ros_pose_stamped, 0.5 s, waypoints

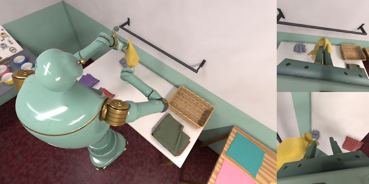R 438 -164 423, 57 5 -82, -81 -7 -58, 44. L 559 -79 614, 71 -40 -58, -50 -87 -1, 5. Base. Camera -183 -381 1288, 50 12 -86, 32 -95 6
right_pose: {position: {x: 0.4381, y: -0.1637, z: 0.4231}, orientation: {x: -0.704, y: 0.643, z: -0.204, w: 0.223}}
right_gripper: {position: 0.0444}
left_pose: {position: {x: 0.5587, y: -0.0787, z: 0.6142}, orientation: {x: 0.858, y: -0.230, z: 0.445, w: 0.116}}
left_gripper: {position: 0.0048}
base: {forward: 0.0000, left: 0.0000, turn_left: 0.000}

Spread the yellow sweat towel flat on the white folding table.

right_pose: {position: {x: 0.4389, y: -0.1635, z: 0.4228}, orientation: {x: -0.704, y: 0.643, z: -0.204, w: 0.222}}
left_pose: {position: {x: 0.5596, y: -0.0780, z: 0.6141}, orientation: {x: 0.858, y: -0.231, z: 0.445, w: 0.117}}
left_gripper: {position: 0.0000}
base: {forward: -0.0266, left: -0.0334, turn_left: -0.019}
